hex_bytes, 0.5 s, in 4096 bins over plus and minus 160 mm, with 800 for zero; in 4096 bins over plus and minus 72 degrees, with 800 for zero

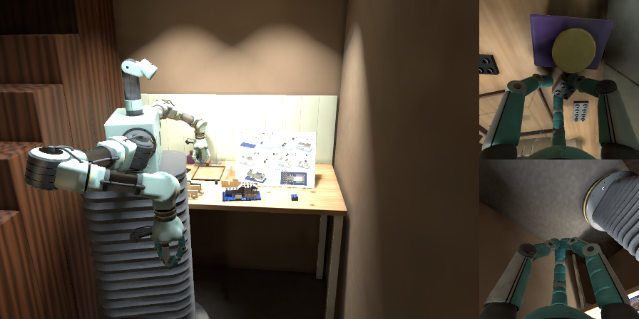R -205 640 890, 1 100 -1, -1 1 100, 0, tips 0 -7 146, 7 5 146, -6 5 147. L -246 789 2136, 0 100 0, -18 0 98, 30, tips 0 24 146, 17 -10 145, -21 -14 146. Base. Camera 810, 0 34 94, 100 1 0

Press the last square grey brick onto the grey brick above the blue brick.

800800800800800800FFF8008008008008008008008008008068056F9800800800E4A8008008008008008007FB80C7FD800800800
